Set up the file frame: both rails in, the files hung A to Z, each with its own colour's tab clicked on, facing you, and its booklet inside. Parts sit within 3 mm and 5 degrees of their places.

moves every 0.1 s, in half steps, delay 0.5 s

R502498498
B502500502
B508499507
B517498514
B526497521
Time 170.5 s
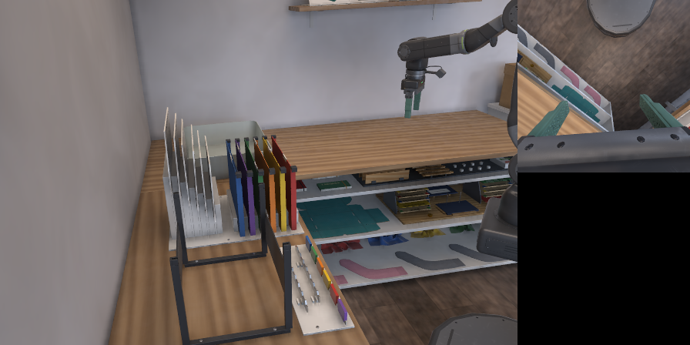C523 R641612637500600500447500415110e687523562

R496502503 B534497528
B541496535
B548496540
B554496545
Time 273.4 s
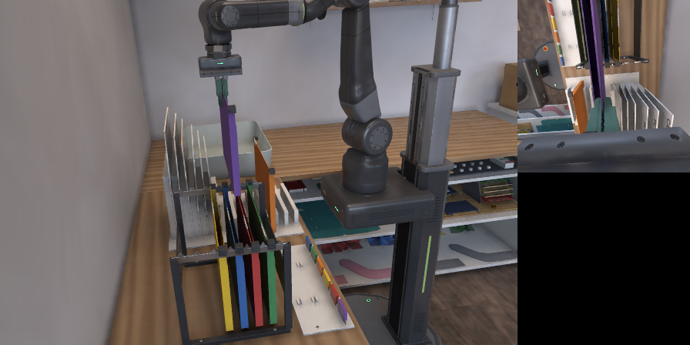C523 R476572535500600501402500482001e565501562

R455504397
R458504411
R468504433498500500500
R482500461
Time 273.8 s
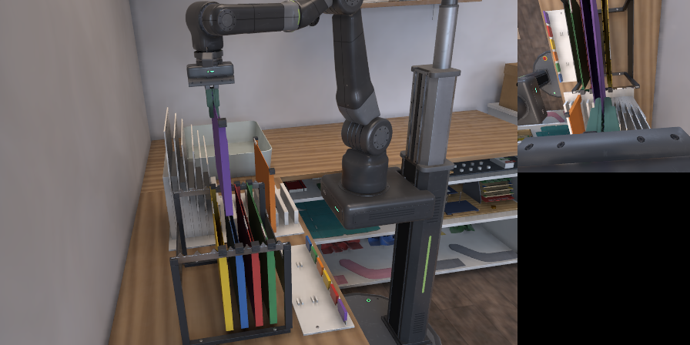C523 R471573507500600501402500482001e553506548

R495498485
hold
hold
R501498504
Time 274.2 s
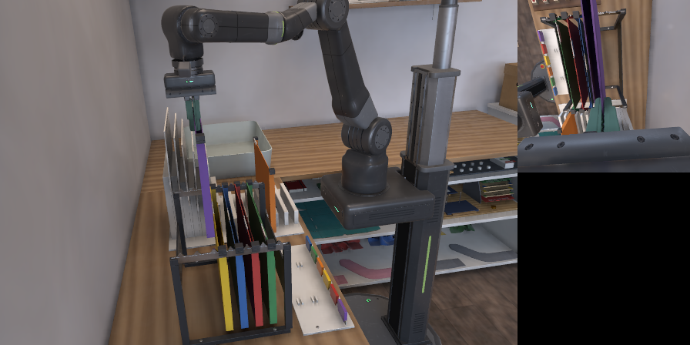C523 R462574488500600501402500483001e542514535

hold
hold
R501498506
R502498508
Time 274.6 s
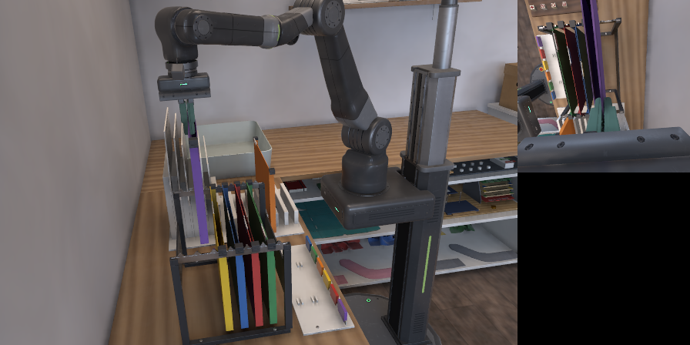C523 R461574486500600500402500483001e541516534

hold
hold
hold
R502518502
R502544502
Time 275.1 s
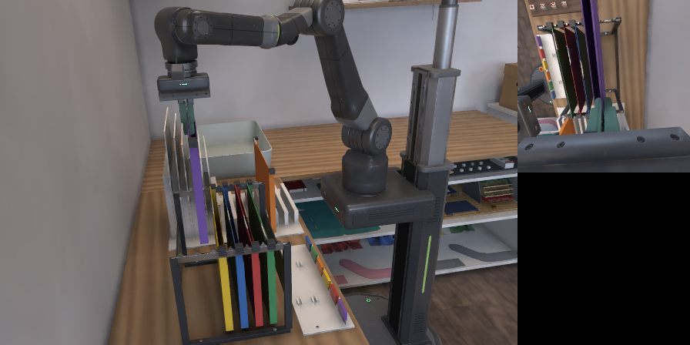C523 R461574486500600500402500483001e541516534

R502574502
R502594502
R503604504
R503606504
R503606504
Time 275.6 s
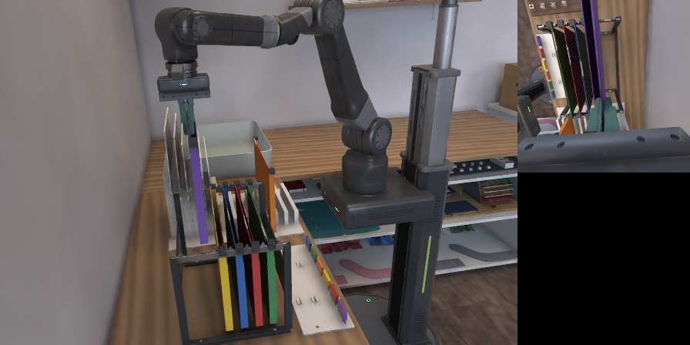C523 R461577486500600500402500483001e541516534

R502606502
R502606502
R502604502
R503590504
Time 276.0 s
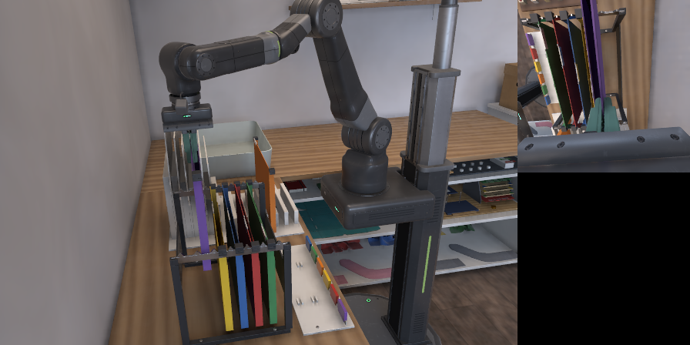C523 R461595486500600500402500483001e539517532

R502574502
R503554504
R500536502
R501516504
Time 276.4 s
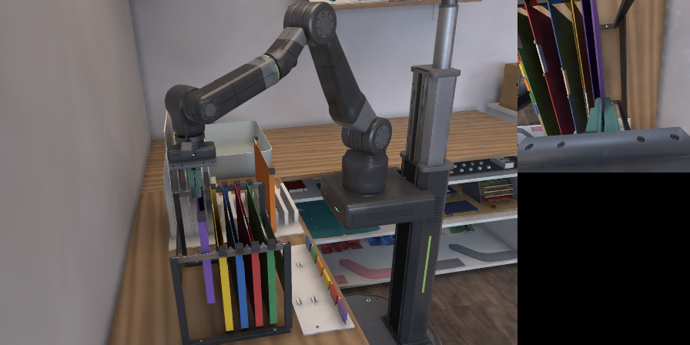C523 R461618486500600500402500483001e535521528

R502504502500500500518
R502500502
hold
hold
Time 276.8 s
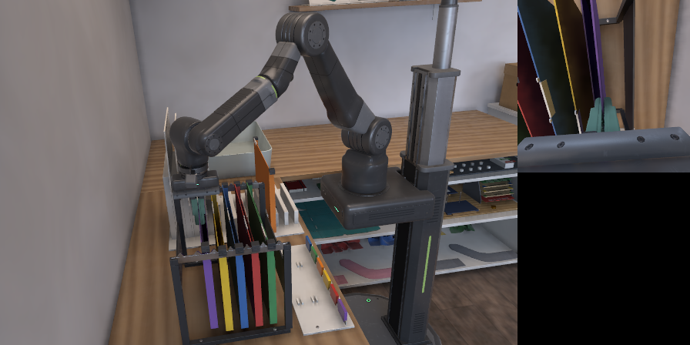C523 R461636486500600500402500483001e529527524

hold
hold
hold
hold
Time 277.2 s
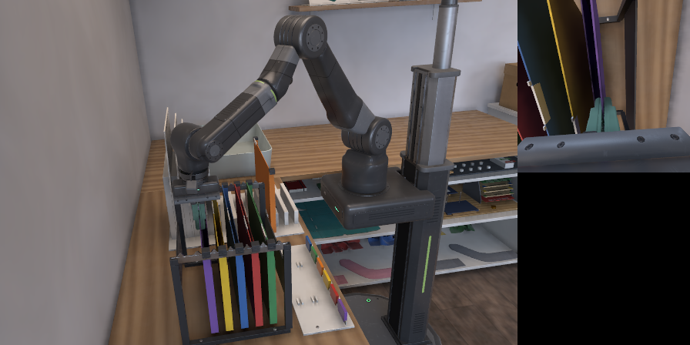C523 R461638486500600500402500483001e529528523

hold
R501478504
R503454504
R503424505
R506412511
R518430541
R533464575
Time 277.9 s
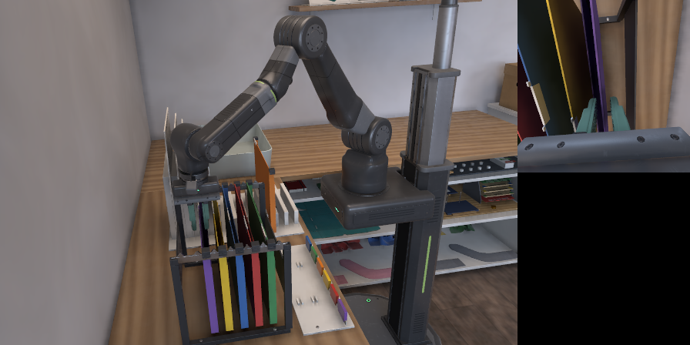C523 R461638486500600500402500483019e529527524

R543486593
R544496599
R546502599
R546502599
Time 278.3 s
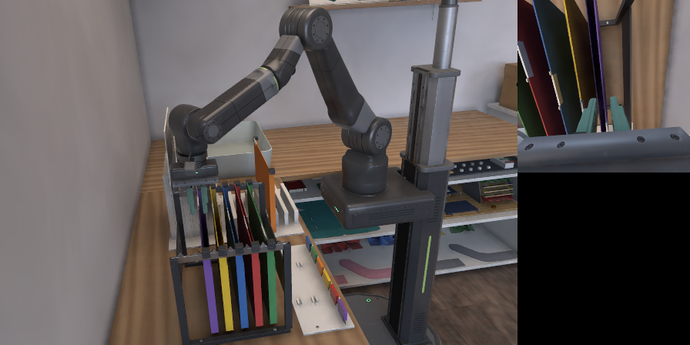C523 R462624487500600500402500483019e533522527

R546502597
R544502597
R544502597
R544502599500500500504
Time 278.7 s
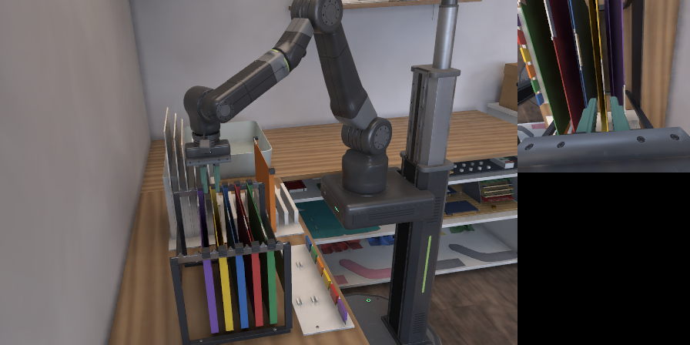C523 R470620507500600500402500483019e543512542

R544502599
R544502597
R544504597
R542504598
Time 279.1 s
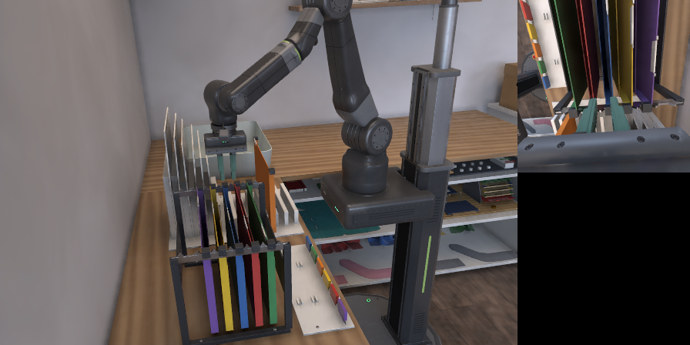C523 R478621525500600500402500483019e549507550

R542504598
R542504598
R542506596
R539504592
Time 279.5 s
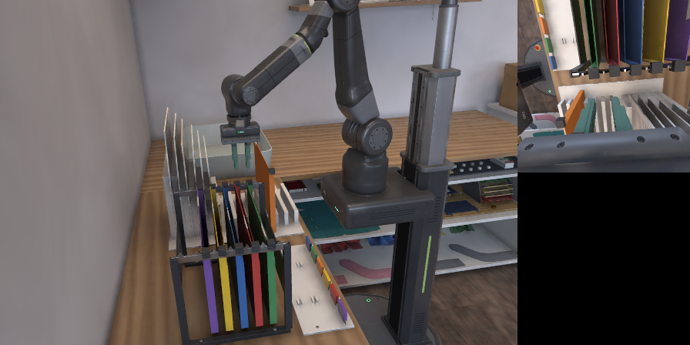C523 R487621546500600499402499483023e557503559

R531504573
R523502553
R511500526
R504500509
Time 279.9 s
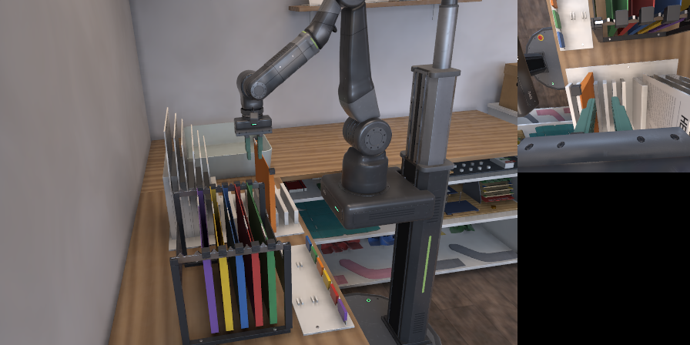C523 R496622567500600499402500483023e564501567

hold
hold
hold
hold
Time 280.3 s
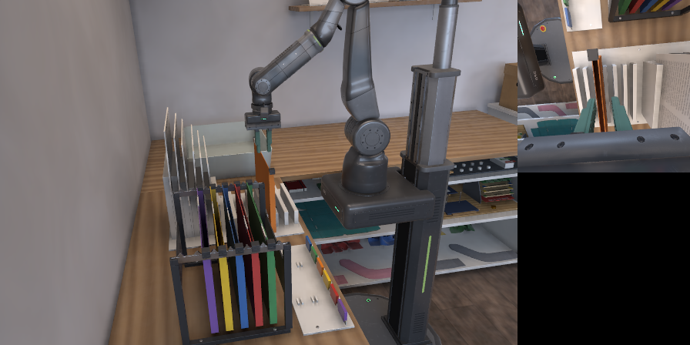C523 R503623583500600499402499483023e568500570

R500500498
R499500496
R499500496
hold
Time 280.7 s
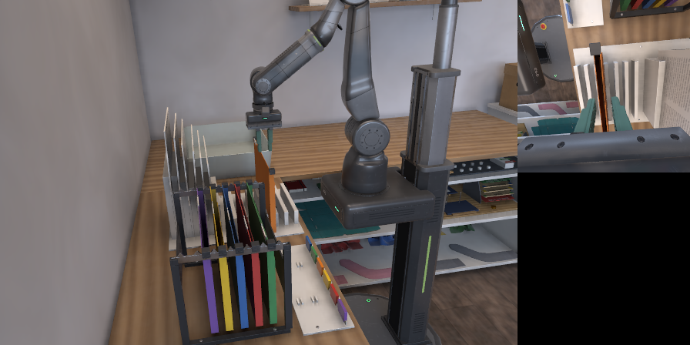C523 R503623584500600500402500483023e568500571

hold
R499504516
R495508538
R490514563
R487518580502500500500
R487528580
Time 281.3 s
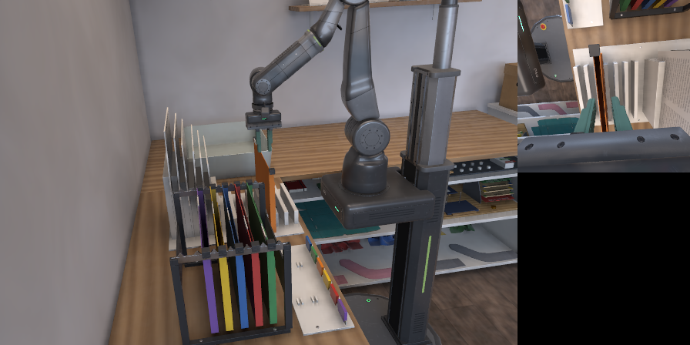C523 R503623583500600500402500483023e568500570

R489540565
R493552538
R499560515
R502552502
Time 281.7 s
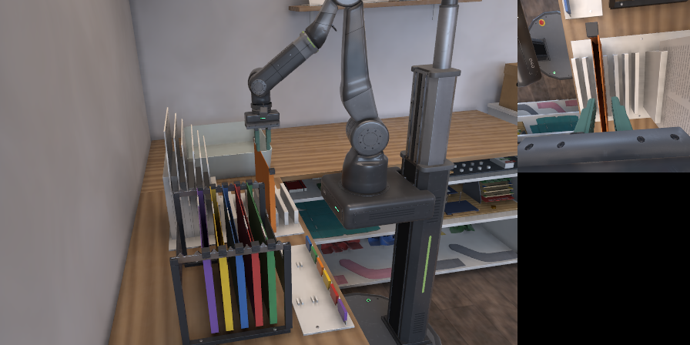C523 R501626593500600499402500483023e564501572

R502538498
R502518498
hold
hold
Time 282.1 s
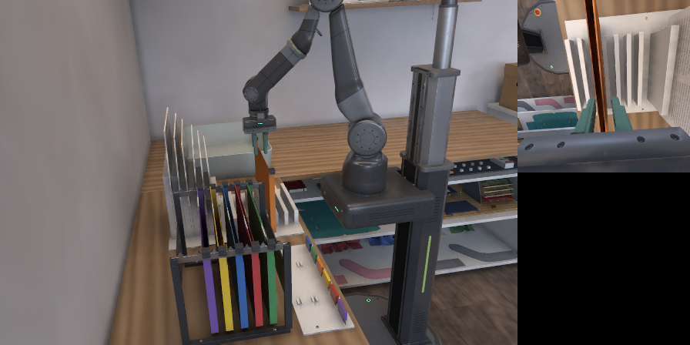C523 R499637605500600500402500483023e549505578

hold
hold
R502500500500500500476
hold
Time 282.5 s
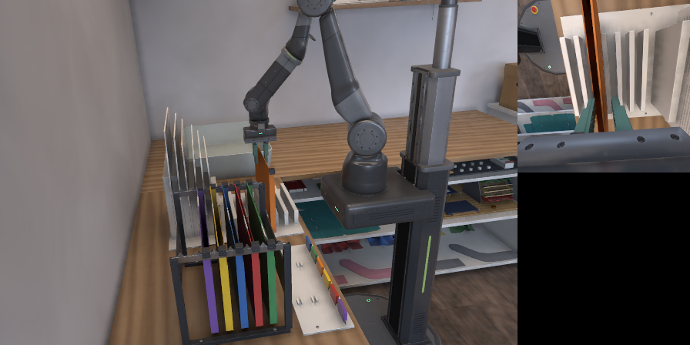C523 R499642604500600500402500482023e545507579

hold
hold
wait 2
R500486500
R500464500
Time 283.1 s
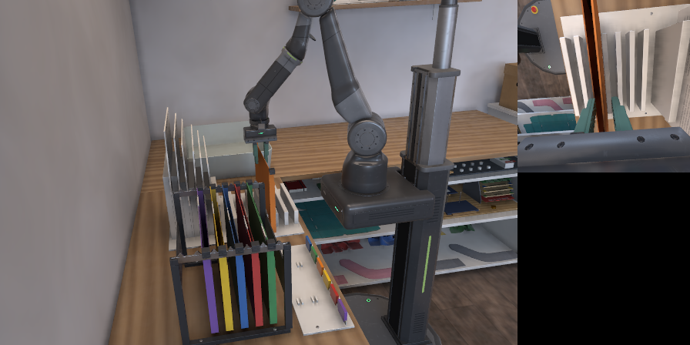C523 R499642604500600500402500482003e545507579

R502434500
R502406498
R502390498
R502384500
R502384500
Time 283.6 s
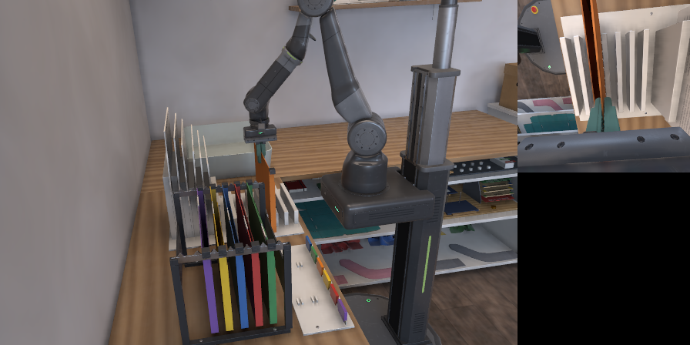C523 R499641604500600500402500482001e545507579

R500384500
R500386500
R500386500
R498388492
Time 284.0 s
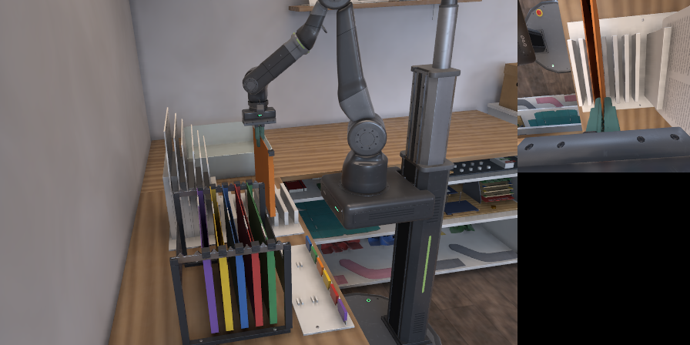C523 R499620604500600500402500482001e565501575

R496390478
R489408455
R479434425
R473464403
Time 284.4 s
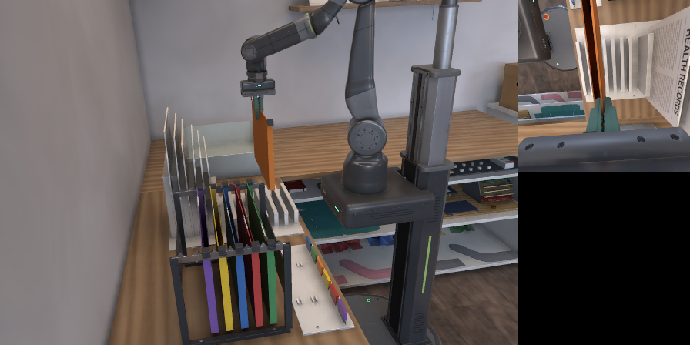C523 R499599604500600500402500482001e576499573

R468486392498500500500
R468500388
R468504388
R469506388
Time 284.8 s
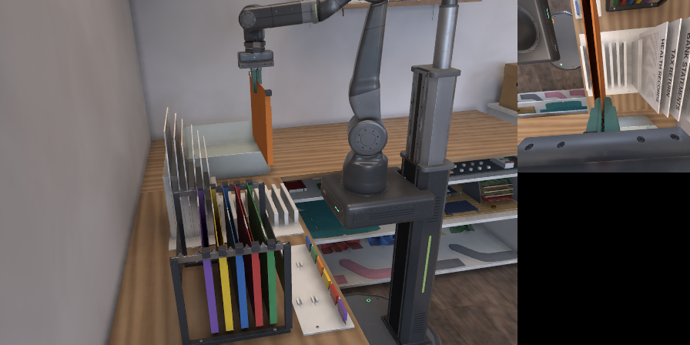C523 R498574598500600501402500483001e585499571

R469506388
R467504386
R468504388
R469506388
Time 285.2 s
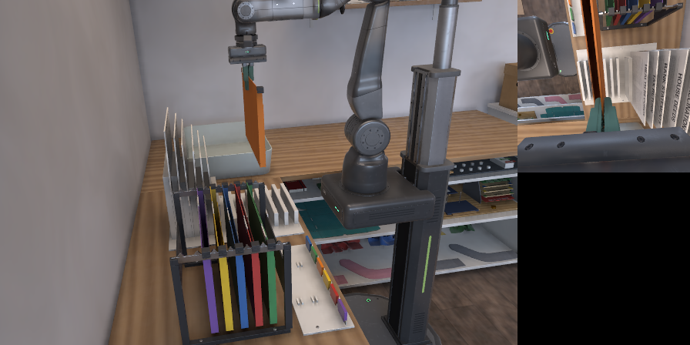C523 R492571578500600500402500483001e583499571

R469506388
R468504388
R466504389
R460506392
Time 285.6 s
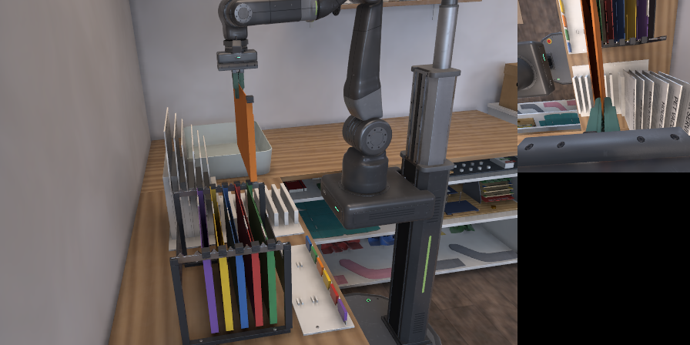C523 R486572555500600500402500483001e576499568

R455506395
R447504398
R440504404
R435504409
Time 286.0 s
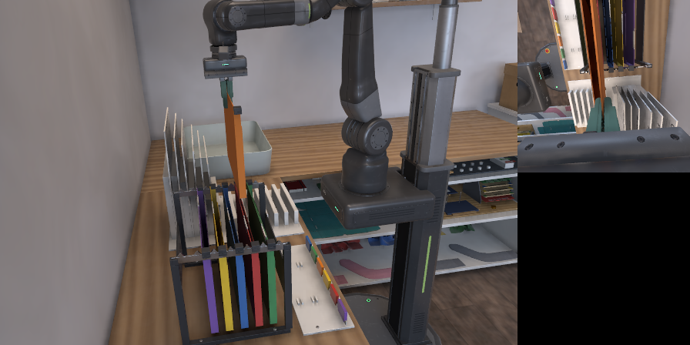C523 R479572531500600500402500483001e566501561

R433504411
R442502422
R456502442
R475500464
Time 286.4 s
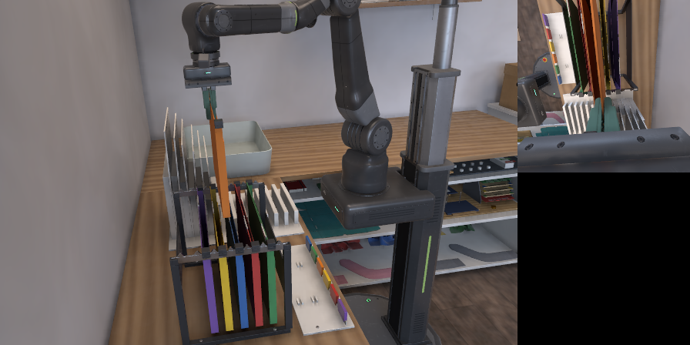C523 R470573508500600500402500483001e553506548

R491498487
hold
hold
hold
